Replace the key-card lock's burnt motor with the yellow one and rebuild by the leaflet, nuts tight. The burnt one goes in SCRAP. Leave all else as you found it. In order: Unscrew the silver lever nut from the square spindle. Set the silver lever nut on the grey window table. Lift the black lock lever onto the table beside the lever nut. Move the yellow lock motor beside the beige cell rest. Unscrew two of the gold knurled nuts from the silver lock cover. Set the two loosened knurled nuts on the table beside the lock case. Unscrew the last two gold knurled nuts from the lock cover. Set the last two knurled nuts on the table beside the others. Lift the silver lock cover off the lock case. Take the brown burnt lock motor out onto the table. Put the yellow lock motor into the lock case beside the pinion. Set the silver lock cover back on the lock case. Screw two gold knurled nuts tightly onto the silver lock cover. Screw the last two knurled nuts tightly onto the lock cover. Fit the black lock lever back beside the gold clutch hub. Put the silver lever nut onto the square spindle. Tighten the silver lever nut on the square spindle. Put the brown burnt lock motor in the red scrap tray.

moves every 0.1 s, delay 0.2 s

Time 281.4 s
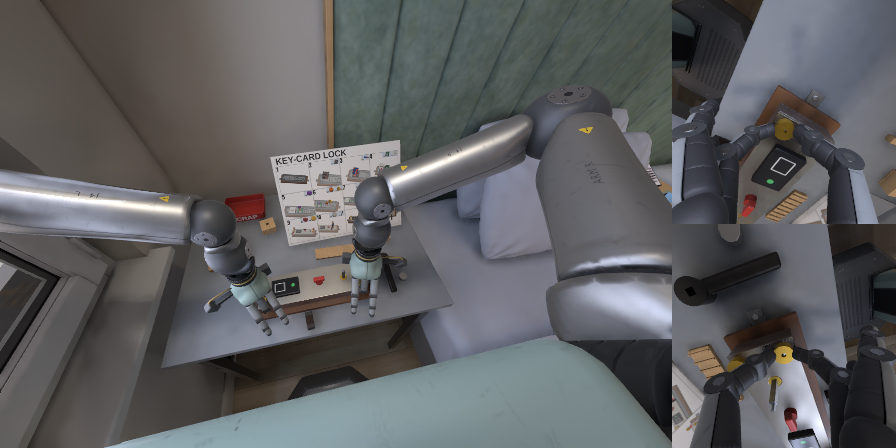C550 R517647320500600499494499400017t500482644i523588640m500516645r477582644e580540329 L450647306500600500437500578017t500519644i523421645m500484645r477415642e388538291

Ri500496502
Lr500503501
Ri500496502
Ri500496502 Lr500503501
R500498498500502500500 L501498499500502500500
R500498498501508500500e498497500 L501498499500509500500
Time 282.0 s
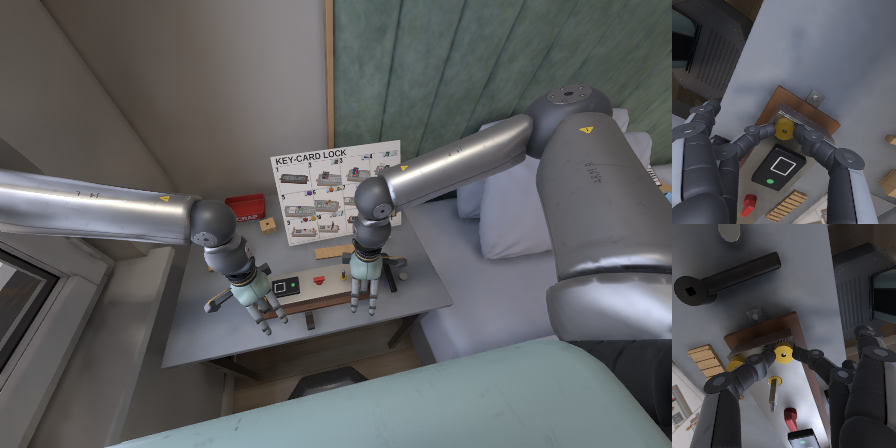C550 R517647320500600499494499400017t500482644i523583643m500516645r477578645e581540329 L450647306500600500437500578017t500519644i523422645m500484645r477421644e388538291

R500497498501515500500i500498501m500458473 L501497499501516500500
R500497498500519500500 L500497499501519500500
R500498499500519500500 L500498499500518500500
R500498499500512500500 L501498499500511500500
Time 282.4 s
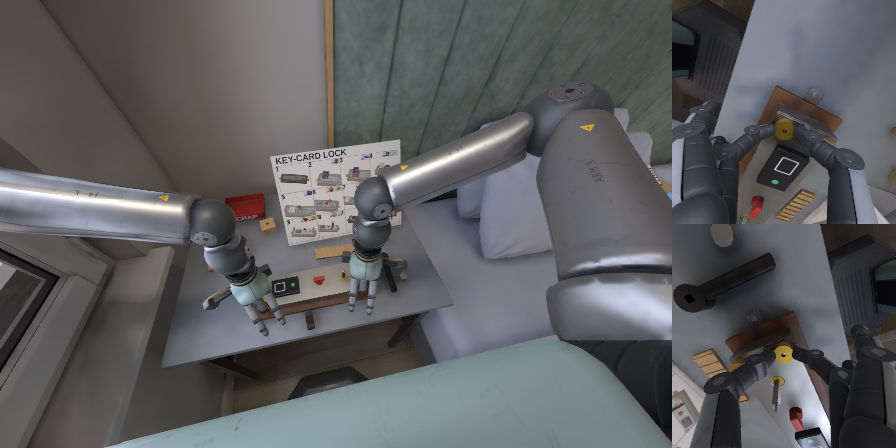C550 R517646320500600500483500401017t500481644i523580644m500516645r477578645e580539329 L450647306500600500446500584017t500519644i523422645m500484645r477422645e388537291

hold
Rt500529485i500499500m500459474
hold
R501498498501502500500 L500497499500503501500
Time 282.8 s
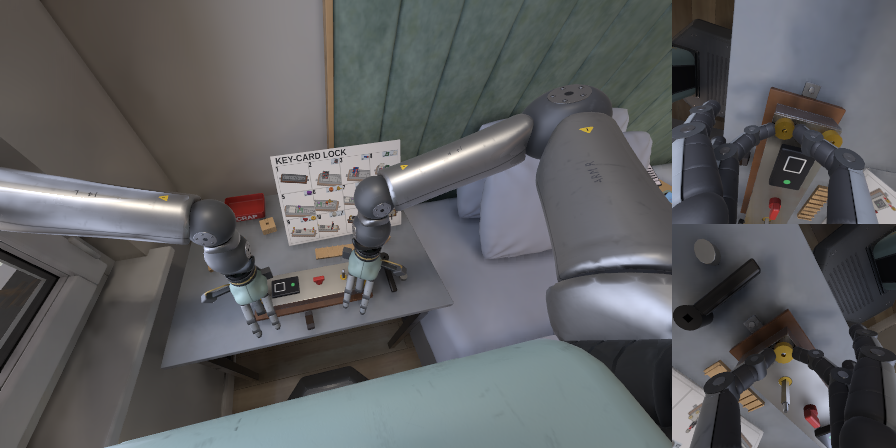C550 R517646320500600499467500406017t500481644i523579645m500516645r477578645e580540329 L450647306500600500460500592017t500519644i523422645m500484645r477422645e388537291

R501498498501509500500 L500497499500509501500
R500498498500516500500 L500498499500515500500e502495501
R500498499500519500500 L500498499500519500500
R500498498500518500500 L500498499501518500500
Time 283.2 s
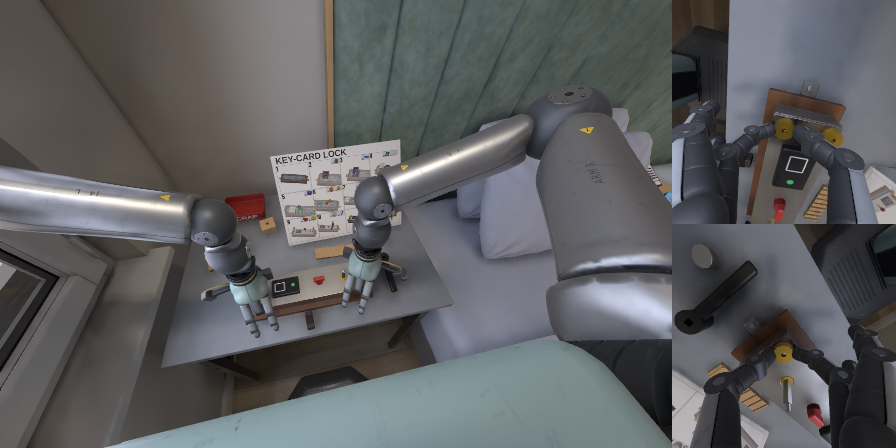C550 R517646320500600500459500409017t500481644i523578645m500516645r477578645e581540329 L450647306500600500468500595017t500519644i523422645m500484645r477422645e389536291

R501498498500512500500 L500498499501512500500
hold
Rt500528486i500499500m500459474
hold
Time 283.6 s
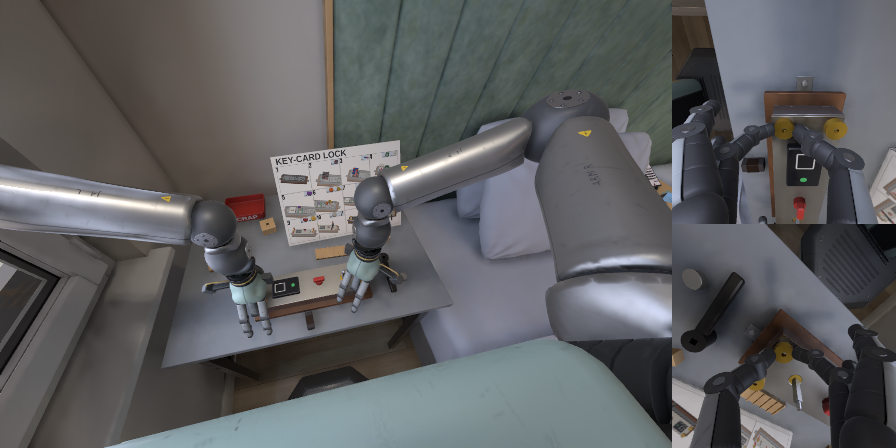C550 R517646320500600500442500418017t500481644i523578645m500516646r477578645e581542329 L450647306500600500487500599017t500518644i523422645m500484645r477422645e389536291

Rt500521491m500468483 Lt500476489m500534481
Rt500508498i500501500m500488496 Lt500492497m500513495
Rt500499500m500500501 Lt500501500m500501500
Rm500501500 Lm500500499
Rt500500499 Lt500501500m500500499
Rt500500499m500500499
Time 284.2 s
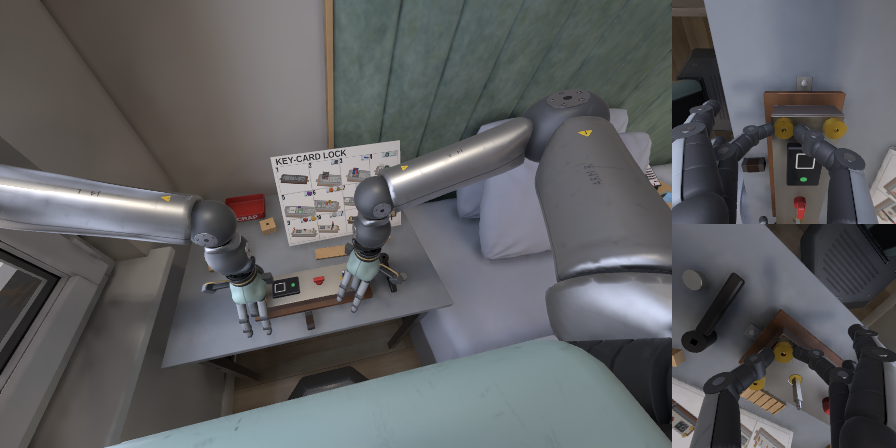C550 R517646320500600500442500418021t500479645i523578645m500518647r477578645e581542329 L450647306500600500488500599020t500520644i523422645m500482646r477422645e389536292

Rt500498499m500502499 Lt500502500m500499500
Rt500497499m500503499 Lt500503500m500498500
Rt500497500
Rt500499500i500504498m500503500r500505498 Lt500501500i500498499r500498499
R500498500t500499501i500514492r500513493 L500498499t500501500i500488494m500498500r500488494
R499493500i500514492m500502501r500514492 L500492498t500501501i500483491m500498501r500486492
R499488500t500499501i500513491r500513491 L499487498t500502501i500486492m500498501r500486492
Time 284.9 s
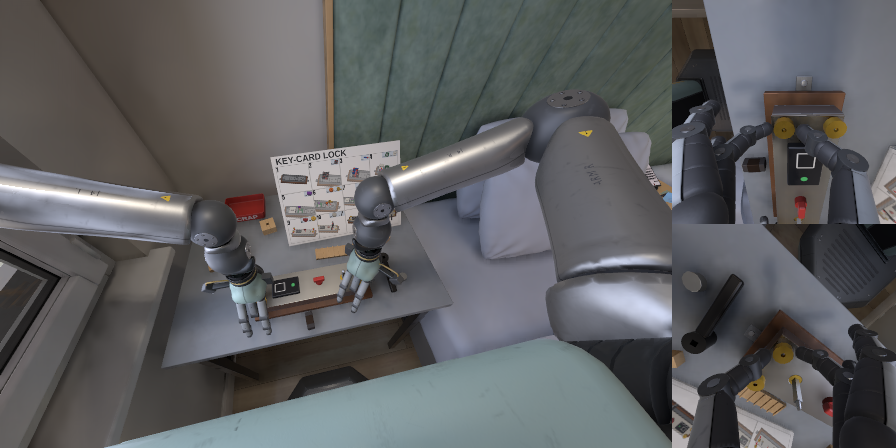C550 R517646320500600499442500419028t500476644i523579645m500521646r477579645e581542329 L450647306500600500488500599026t500523644i523422645m500479646r477422645e389535292

R499490499i500511492r500512491 L499490499i500488491m500498501r500487491
Ri500509493m500501500r500509493 Li500491493r500490492
Li500493494r500494495
Ri500504497r500504497 Lr500496496
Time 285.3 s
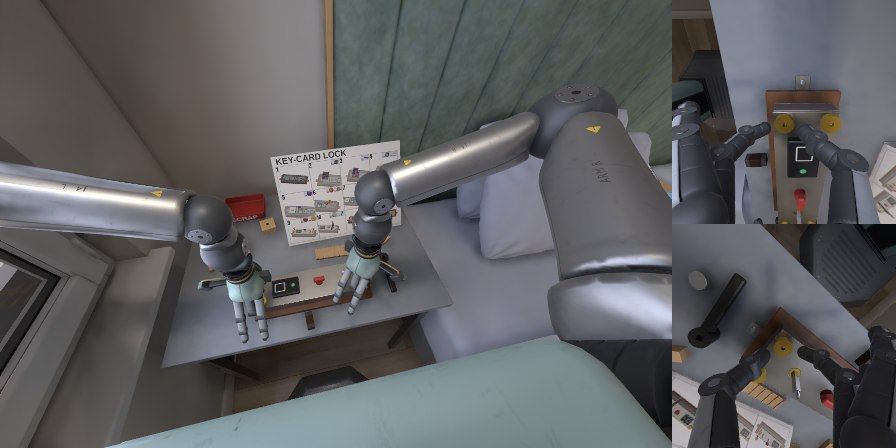C550 R517643320500600499442500419031t500475645i523595634m500523646r477595635e581540329 L450643306500600500488499599030t500525645i523405635m500477646r477404635e389533291

hold
Li500497497
L500500498r500496496
R501500499 Lr500496496
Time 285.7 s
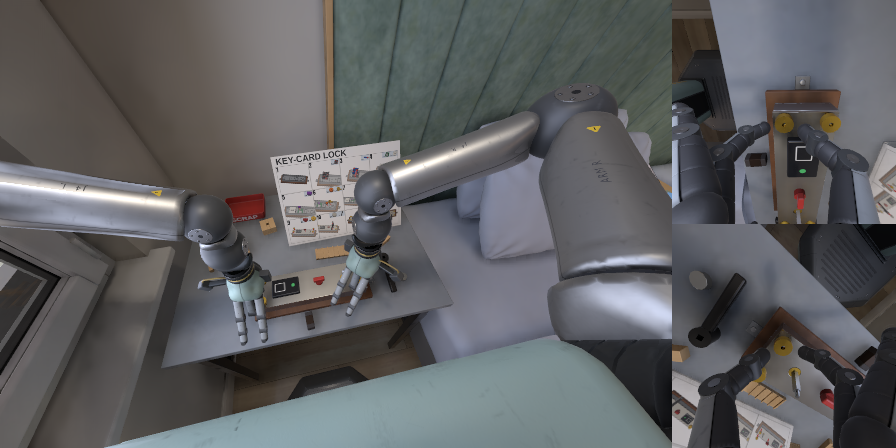C550 R517643320500600499442500419032t500475645i523603629m500524646r477603629e581540329 L450643306500600500488500599031t500525645i523400632m500476647r477400632e389533290

L500500499
R500500499
hold
hold
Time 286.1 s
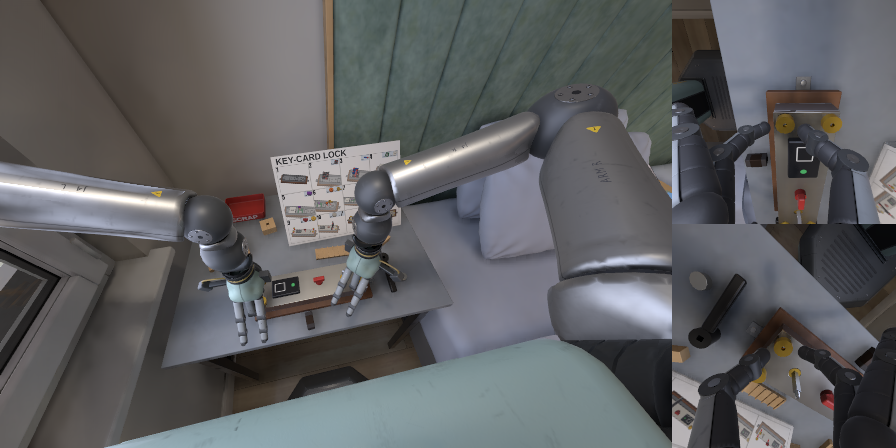C550 R517643320500600499442500419032t500475645i523603629m500524646r477603629e581540329 L450644306500600500488500599031t500525645i523400631m500476647r477400632e389533290

R500489500t500501500m500498500 L501491499t500503500m500497500
R501480500501498500500t500506498i500498501m500490497r500497502 L500481499500501500500t500507500m500493500
R506479503502485500500t500501500i500499500m500498500r500499500e507482494 L498471500500504500500t500510500m500490500
R511483507503470500500i500501499m500502501r500501499 L494466502500507500500t500512500m500489500
R514490510503460500500t500498501 L484470509500510500500m500492500e489479482
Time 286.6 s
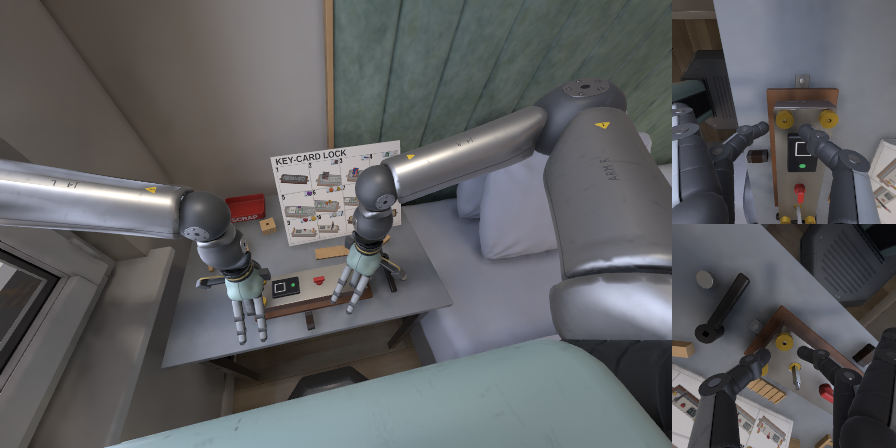C550 R517639320500600500443500418028t500476644i523602630m500521646r477602630e582537328 L450640306500600500489500599036t500527645i523400631m500474647r477401632e388531289

R517497512503455499500 L472478516499512500500m500495500
R517500513504455498500 L466487519499512500500
R517500513505455497500 L467493517500511500500
R517499512505454496500e516497492 L480497510501507500500
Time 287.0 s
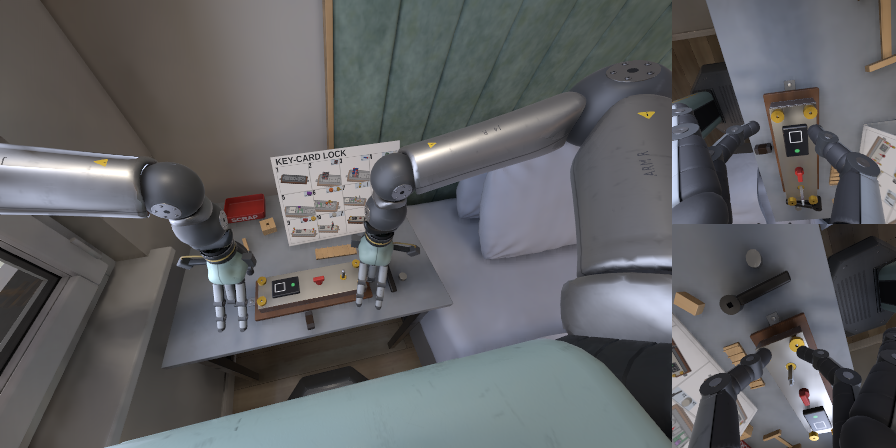C550 R523635325499600505494504400029t500476645i523603629m500523647r477603629e589532325 L443628310500600500503500600057t500538645i523400631m500463647r477401632e383523282

R518499512505454496500e515497491
R518499511504455496500e516497490 L500499499
R518500512505455495500
R516504512505455494500
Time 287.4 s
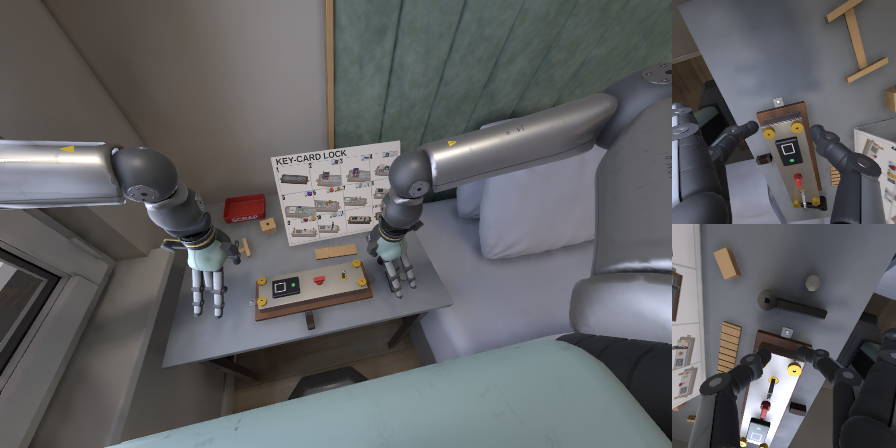C550 R530635331498599511558510419029t500476645i523603629m500523647r477603629e597532321 L434626315501600500514500599059t500539645i523400631m500463647r477401632e379523277

R514508510505454493500
R509513506505455492500e510517498
R506518502505458493500e505518500
R503521500504473495500e500514503
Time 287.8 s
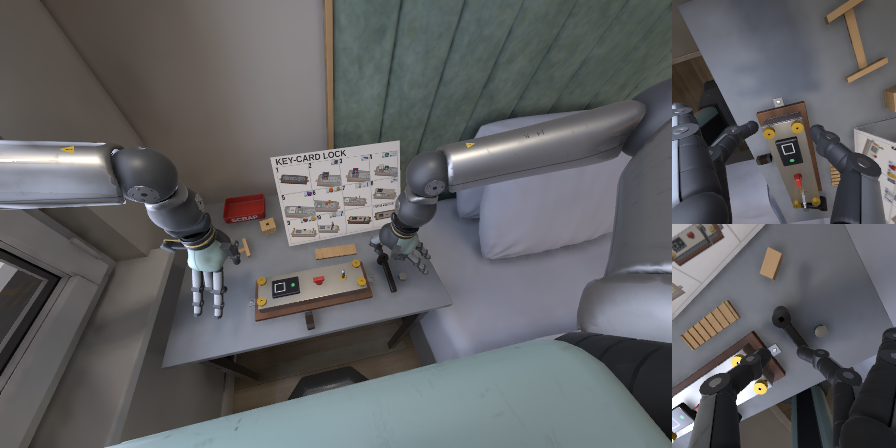C550 R537637336497599517597507475029t500476645i523603629m500523647r477603629e603533317 L434626315500600500513500599059t500539645i523400631m500462647r477401632e378523277

R501519499502488498500
R500512498
hold
hold
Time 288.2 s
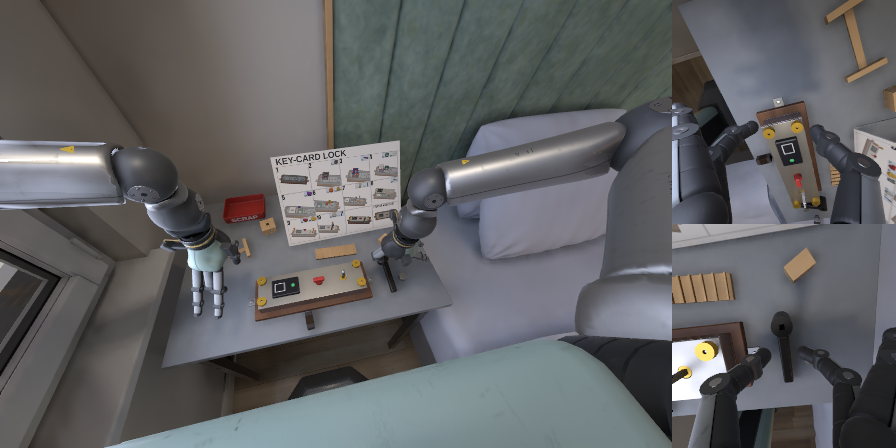C550 R538645337496598521598500517029t500476645i523603629m500523647r477603629e605539318 L434626315500600500513500599059t500539645i523400631m500462647r477401632e378523277

hold
R500508499501500500500
R500517499501499500500e499515503
R500519499e501523502
